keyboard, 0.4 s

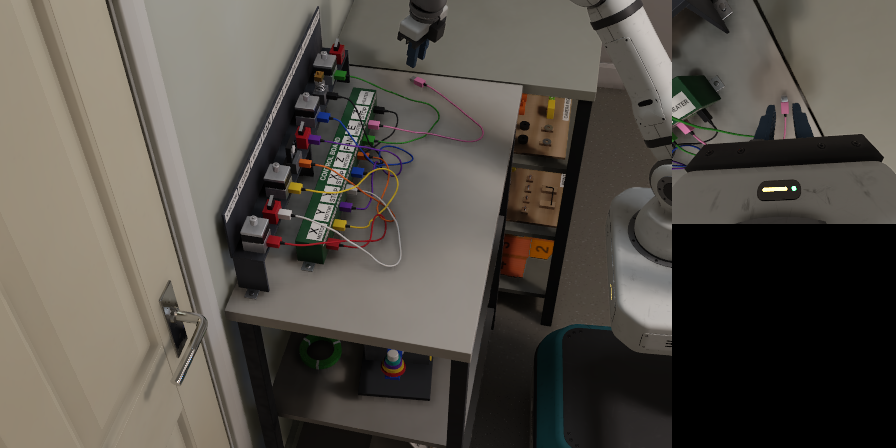R 100 1244 1628, -13 99 11, 62 0 78, 24. Base. Camera 1314, -4 73 68, 100 6 0

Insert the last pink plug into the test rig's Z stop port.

> d9 f21 s6 e1
